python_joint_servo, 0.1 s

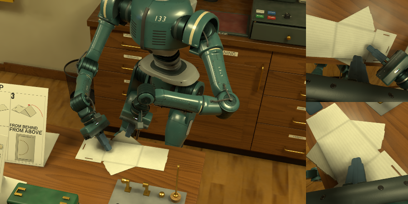R joints 36 4 -42 74 -122 73 -53, 489 80 17, 2 66 -75, 100 -1 2, 0. L joints 50 45 -53 109 -110 86 78, 452 156 107, 12 -29 -95, 41 -86 31, 0. Torso joints 425. Base. Camera 1415 916 1202, -66 -44 -61, -58 82 3
right.servo_j([0.637, 0.072, -0.726, 1.292, -2.127, 1.268, -0.925])
right.gripper.move(0.000)
left.servo_j([0.872, 0.784, -0.930, 1.909, -1.915, 1.507, 1.362])
left.gripper.move(0.000)
torso.move(0.425)
base.move(0.000, 0.000, 0.000)

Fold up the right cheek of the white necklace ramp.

right.servo_j([0.634, 0.070, -0.734, 1.277, -2.131, 1.272, -0.926])
left.servo_j([0.873, 0.782, -0.931, 1.907, -1.917, 1.508, 1.362])
